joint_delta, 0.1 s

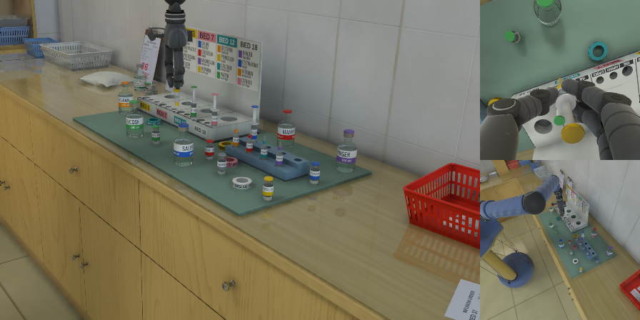R joints 13 111 -23 117 -71 12 88, 487 -697 173, 4 0 -100, 90 42 4, 3, tips 0 -12 176, 15 11 178, -15 16 178. Torso joints 662. Base. Camera -1157 -1157 544, 93 14 -34, 17 -99 4

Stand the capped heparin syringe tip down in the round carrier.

R458466568488471488509497t500506497i500495498m500494498 B500500500
